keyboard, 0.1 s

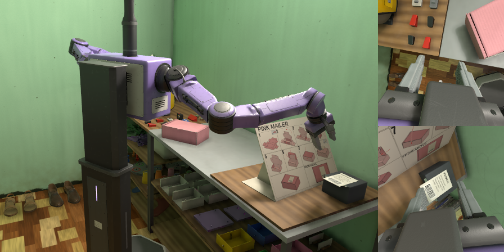R 548 414 1192, 47 83 28, 81 -54 22, 58. L -220 423 1909, 27 85 45, 46 30 -83, 59. Base. Camera 649, 1 30 95, 100 -4 0

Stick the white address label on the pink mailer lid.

R> a2 f16 s14 q1 l4
